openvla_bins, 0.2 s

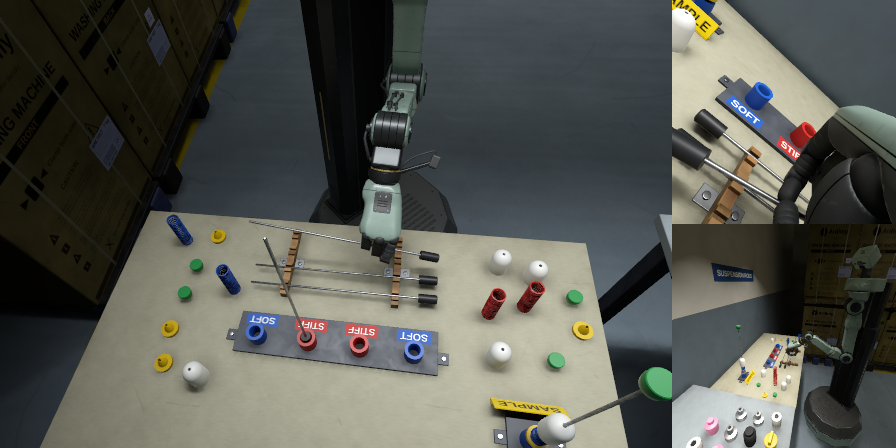R 103 57 928, -1 61 80, -15 78 -60, 0, tips 22 48 128, 25 63 130, 8 54 76, -14 52 67. Base. Camera 888, -8 -56 -83

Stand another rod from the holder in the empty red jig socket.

124 127 114 136 104 146 0 128 128 128 128 128 128 128 128 128 128 128 128 128 128 128
